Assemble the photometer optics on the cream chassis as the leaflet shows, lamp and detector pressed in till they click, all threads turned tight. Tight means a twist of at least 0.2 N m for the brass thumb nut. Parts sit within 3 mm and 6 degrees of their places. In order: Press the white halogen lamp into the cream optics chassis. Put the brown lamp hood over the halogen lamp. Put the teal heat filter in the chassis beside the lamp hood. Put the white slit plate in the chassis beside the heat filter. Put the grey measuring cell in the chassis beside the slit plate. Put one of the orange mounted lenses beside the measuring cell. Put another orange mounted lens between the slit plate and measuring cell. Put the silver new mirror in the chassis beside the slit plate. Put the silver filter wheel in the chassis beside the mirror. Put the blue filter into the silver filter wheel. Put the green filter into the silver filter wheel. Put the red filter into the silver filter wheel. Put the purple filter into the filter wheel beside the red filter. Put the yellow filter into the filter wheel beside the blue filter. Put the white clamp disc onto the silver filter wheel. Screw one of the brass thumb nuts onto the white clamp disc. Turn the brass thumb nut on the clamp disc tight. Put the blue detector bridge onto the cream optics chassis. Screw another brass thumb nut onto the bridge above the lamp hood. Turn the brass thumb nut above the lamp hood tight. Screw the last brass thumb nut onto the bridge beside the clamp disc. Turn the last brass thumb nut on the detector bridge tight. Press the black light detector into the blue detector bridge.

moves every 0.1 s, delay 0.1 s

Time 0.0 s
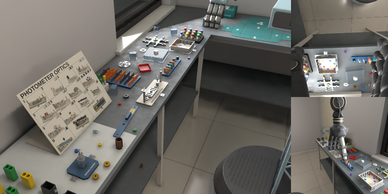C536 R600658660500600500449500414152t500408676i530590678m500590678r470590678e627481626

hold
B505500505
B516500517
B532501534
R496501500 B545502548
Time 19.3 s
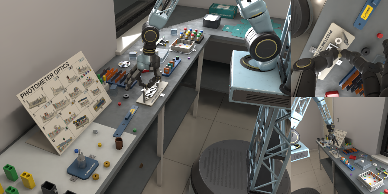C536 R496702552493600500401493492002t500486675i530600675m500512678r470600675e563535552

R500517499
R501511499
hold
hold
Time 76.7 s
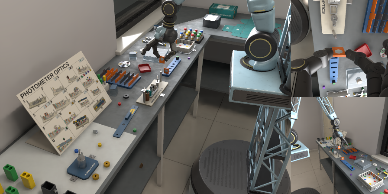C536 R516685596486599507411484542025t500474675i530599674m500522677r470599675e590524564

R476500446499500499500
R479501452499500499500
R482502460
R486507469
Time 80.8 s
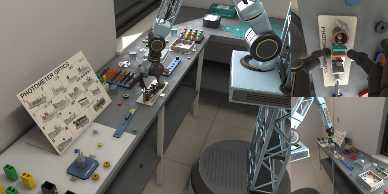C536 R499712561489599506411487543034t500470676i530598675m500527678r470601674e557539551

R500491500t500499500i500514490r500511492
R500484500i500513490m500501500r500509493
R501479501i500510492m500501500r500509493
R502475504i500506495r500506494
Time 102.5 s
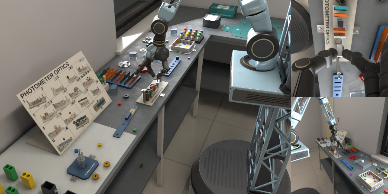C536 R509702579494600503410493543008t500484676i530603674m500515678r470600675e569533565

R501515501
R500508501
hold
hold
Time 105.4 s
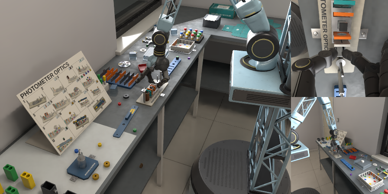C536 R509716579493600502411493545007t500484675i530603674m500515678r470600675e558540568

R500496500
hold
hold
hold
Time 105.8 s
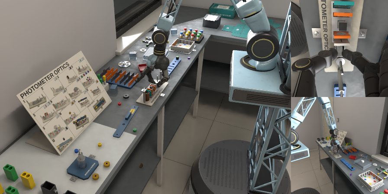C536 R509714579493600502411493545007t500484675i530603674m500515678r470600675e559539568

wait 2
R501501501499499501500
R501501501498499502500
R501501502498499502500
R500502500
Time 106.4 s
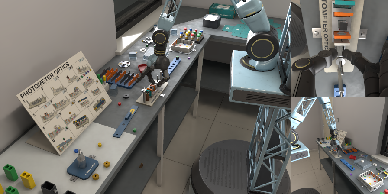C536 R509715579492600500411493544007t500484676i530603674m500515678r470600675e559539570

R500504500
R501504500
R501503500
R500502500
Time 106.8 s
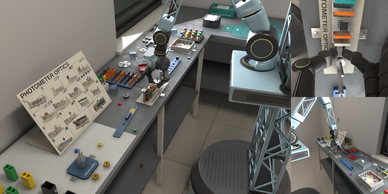C536 R509716579491600499410492543007t500484675i530603674m500515678r470600675e559540572

hold
R500500500
hold
hold
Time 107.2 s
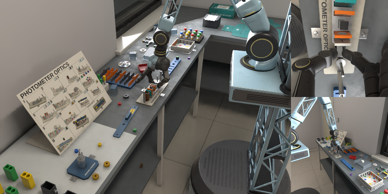C536 R509716579491600499410492544007t500484675i530603674m500515678r470600675e559540572

hold
hold
hold
Rt500505498i500503498m500491497
Rt500501500i500501500m500498500
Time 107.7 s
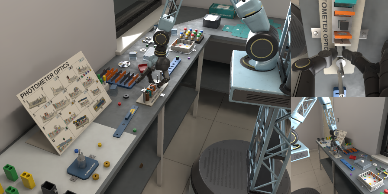C536 R509716579491600499410492544007t500484675i530603674m500515678r470600675e559540572

Rt500499500m500501500
hold
Rt500499499m500500499
Ri500499501m500501499
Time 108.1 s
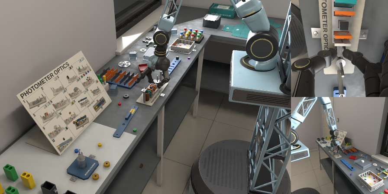C536 R509716579491600499410492544011t500482676i530603674m500517678r470600675e559540572

Rt500496500i500503498m500503500r500505497
Rt500495500i500504498m500504500
Rt500497500i500507496m500502500r500507496
Ri500512492r500513491
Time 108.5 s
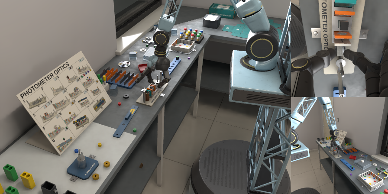C536 R509716579491600499410492544018t500479676i530605673m500520678r470604672e559540572

R500498500i500512491r500514490
R500494500i500508494r500513490
R500489500r500510492
R500485500i500505496r500507494
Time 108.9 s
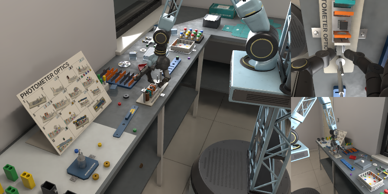C536 R509714579491600499410492544018t500478675i530614666m500520678r470619662e560539572

R500480500i500505496
R500474500i500505496
R500469500i500505496r500501499
R500466499i500505496
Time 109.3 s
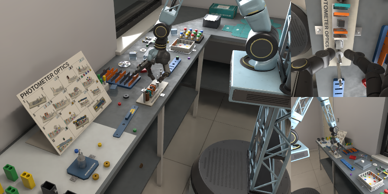C536 R509705579491600500410492544018t500478675i530618663m500520678r470624657e567535570

R500467499i500505495
R500472500i500504496
R500481501i500505496
R500491500i500503497
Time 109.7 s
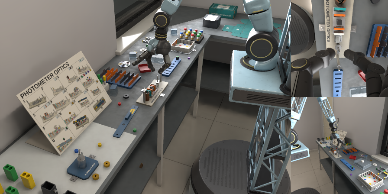C536 R509692579491600500410492543018t500478675i530620661m500520678r470624657e579528566

Ri500504496
R500500500
hold
Rt500497501m500502501
Rt500484506m500516505
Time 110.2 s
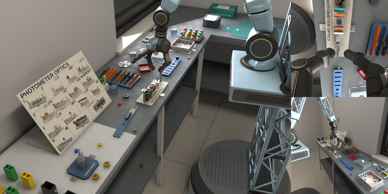C536 R509691579491600500410492543018t500478675i530624657m500520678r470624657e581527566

Rt500459508m500540507
Rt500442503m500555502
Rt500446496m500554495
Rt500464493
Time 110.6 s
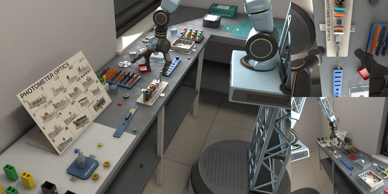C536 R509691579491600500410492543087t500445684i530625657m500556685r470624657e581527566

Rt500480493
hold
Rt500495498
R499500502
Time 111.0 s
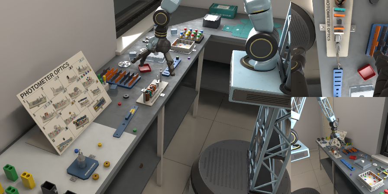C536 R509691579491600500410492543152t500410677i530625657m500590679r470624657e581527566

R496500506
R492501510500501500500
R489501515500503500500
R488501518500504500500t500503500m500498500
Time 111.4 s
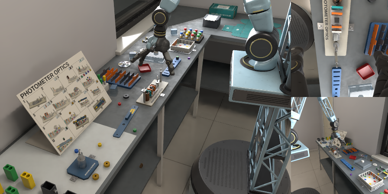C536 R508691581491600500411492544152t500407676i530625657m500590678r470624657e579528567

R488501518501505501500t500506500m500494500
R489501516501506501500t500509500m500491500
R490501515501506500500t500510499m500490499
R489501516501506500500t500510499m500490499
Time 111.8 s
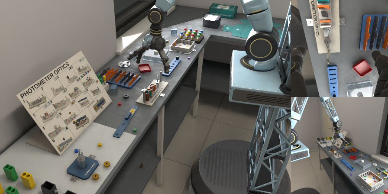C536 R503692589491600501414491550147t500413676i530625657m500584679r470624657e576530569

R487501519501507501500t500509499m500490499
R486501520501508501500t500507500m500490500
R485502521501509500500t500506500m500490500
R485502521501509500500t500507500m500489500
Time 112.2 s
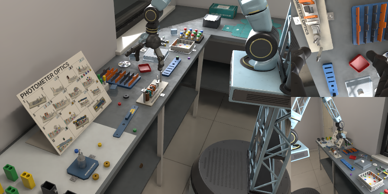C536 R497692596490600503420491559123t500424676i530625657m500571678r470624657e572532571

R485501521501508500500t500507500m500489500
R486501522501508501500t500508500m500489500
R485501522501509501500t500508500m500489500
R485502522501509500500t500509500m500488499
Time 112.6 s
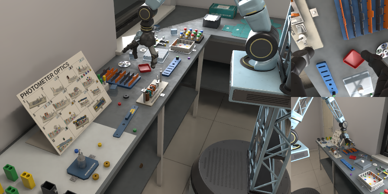C536 R492693604491600504427491567105t500431676i530625657m500559678r470624657e566536573

R484501522501509500500t500509500m500488494
R485501522501509500500t500509500m500488489
R485501522501509501500t500509500m500489485
R485501522501508501500t500509500m500490488
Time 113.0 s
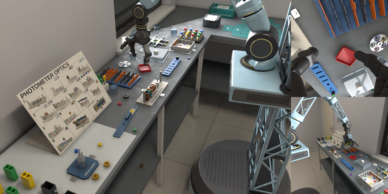C536 R485693615492599507438490578077t500441676i530625657m500542672r470624657e561540575

R485501522502508500500t500509497m500491493
R485501522502509500500t500510492m500490497
R484502521501509500500t500511487m500494499
R485502522501509500500t500511485m500495500
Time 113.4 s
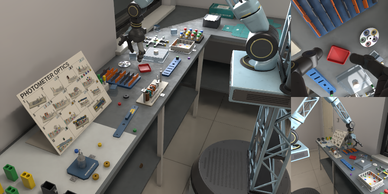C536 R478694624493599509448488585053t500453673i530625657m500529660r470624657e555544577

R485501522501508501500t500510488m500496500
R486501520501508501500t500509493
R486501520501508500500t500507498
R486503519501508500500t500506500
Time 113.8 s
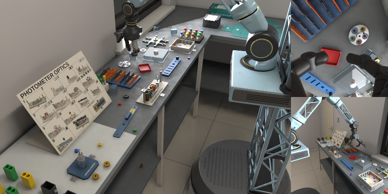C536 R472694633494599511459488590034t500466657i530625657m500524660r470624657e549549579

R487503518501507500500t500505501
R489504517501507500500t500502501m500499500
R490505515501506500500t500503500i500497503m500496499r500497503
R491507513501505500500t500501500i500500501m500499500r500501500
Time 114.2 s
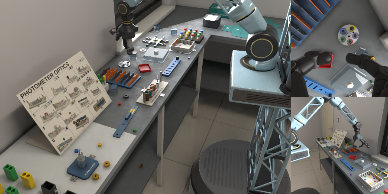C536 R467696641496599512469487594027t500472658i530625657m500523660r470624657e544555581

R492508512501504500500m500499500
R493510511501504500500t500502500i500501499m500502500
R493512509
R495513507500502501500
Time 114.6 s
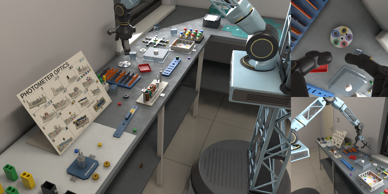C536 R463699646497599513476486596024t500473658i530624658m500521660r470625657e539560583

R496513507m500500501
R496513506i500503497
R497513503
R498512502501500500500
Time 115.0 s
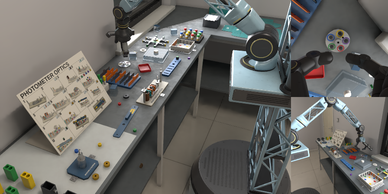C536 R461705649497599513478486597024t500475658i530622659m500522660r470625657e536565586

R499511502
R499511501
R500509501
R500506500
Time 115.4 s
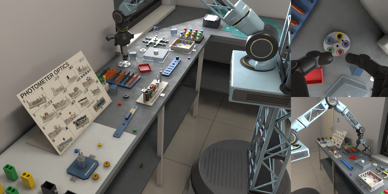C536 R460710650497599514478486596024t500475658i530622659m500522660r470625657e534568587

R500505500
R500505500
hold
hold
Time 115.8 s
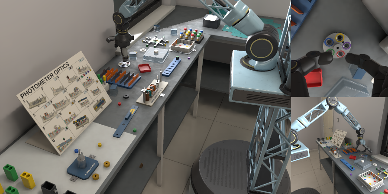C536 R460712650497599514478486596024t500475658i530622659m500522660r470625657e533569587

hold
R499508500499500500500
R499515501
R499519501
